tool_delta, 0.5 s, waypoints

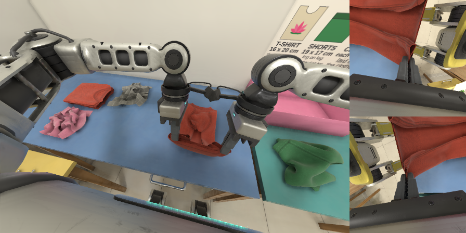R 141 313 131, -20 93 -31, 26 35 90, 3. L 3 312 173, 0 93 -37, -26 -36 -90, 3. Base. Head 12 52. Camera 1277, 0 79 62, 100 0 0

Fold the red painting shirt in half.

R504564466479500498497 L504434466521500502498 B500500500
